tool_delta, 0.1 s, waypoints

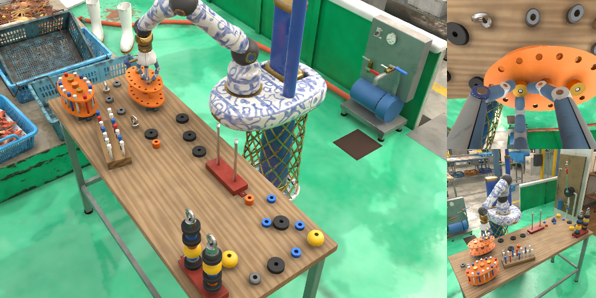R -323 1173 1771, -1 100 1, -7 -1 100, 23, tips 0 -20 147, 14 11 145, -19 7 147. Base. Camera 1326, 1 67 74, 100 -1 0

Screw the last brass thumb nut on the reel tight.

R499500501500500499485t500511495i496496497m509493495 B500500500
